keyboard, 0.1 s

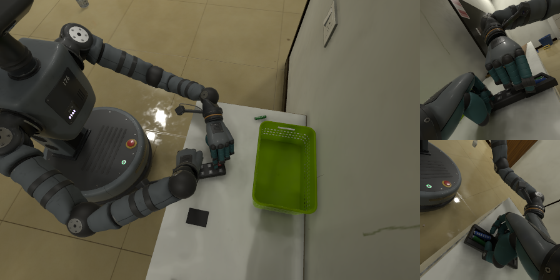R -82 699 258, 8 100 1, -11 0 99, 10, tips 18 29 107, 18 64 108, 6 44 74, -10 40 66, -22 39 59. L 5 688 272, 6 78 -63, -22 62 75, 0, tips 21 -44 80, 17 -50 125, 6 -44 74, -10 -40 66, -23 -39 59. Camera 714, -2 88 47, 100 2 0

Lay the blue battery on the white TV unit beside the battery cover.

-
